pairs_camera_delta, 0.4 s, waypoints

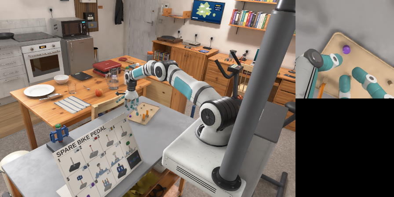R -126 68 1487, -7 88 47, 70 -29 65, 23, tips 0 -19 147, 113 -37 129, 11 16 147, -12 16 146, -113 -36 129. Base. Camera 1721, 7 -88 -47

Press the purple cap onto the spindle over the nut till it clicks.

position x=-2 y=+22 z=+15 grip=+1 index index_x=+1 index_y=-1 index_z=+0 middle middle_x=+0 middle_y=+0 middle_z=+0 ring ring_x=+1 ring_y=+0 ring_z=+1 little little_x=+1 little_y=+0 little_z=+0 | base forward=+0 left=+0 turn_left=+0.0
